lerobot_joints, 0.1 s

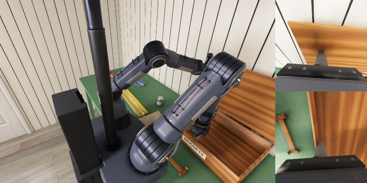R joints -11 43 -8 115 -32 27 -56, 414 -166 92, 1 1 -100, 100 -1 1, 0. L joints -59 62 -58 80 -17 3 51, 708 1 361, 91 0 -42, 0 -100 0, 0. Torso joints 593. Base. Camera -172 -469 794, 44 71 -55, 85 -53 -1
{"right_j1.pos": -10.7, "right_j2.pos": 42.6, "right_j3.pos": -8.5, "right_j4.pos": 114.9, "right_j5.pos": -32.3, "right_j6.pos": 27.1, "right_j7.pos": -55.7, "right_grip.pos": 0, "left_j1.pos": -58.8, "left_j2.pos": 62.3, "left_j3.pos": -58.1, "left_j4.pos": 80.2, "left_j5.pos": -17.3, "left_j6.pos": 2.9, "left_j7.pos": 50.9, "left_grip.pos": 0, "t1.pos": 593.0, "forward.pos": 0.0, "left.pos": 0.0, "turn_left.pos": 0.0}

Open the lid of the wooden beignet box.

{"right_j1.pos": -11.2, "right_j2.pos": 42.2, "right_j3.pos": -8.8, "right_j4.pos": 116.7, "right_j5.pos": -32.5, "right_j6.pos": 26.6, "right_j7.pos": -55.3, "right_grip.pos": 0, "left_j1.pos": -58.9, "left_j2.pos": 62.3, "left_j3.pos": -58.2, "left_j4.pos": 80.2, "left_j5.pos": -17.3, "left_j6.pos": 2.9, "left_j7.pos": 50.9, "left_grip.pos": 0, "t1.pos": 593.0, "forward.pos": -0.1, "left.pos": 0.0, "turn_left.pos": 0.0}
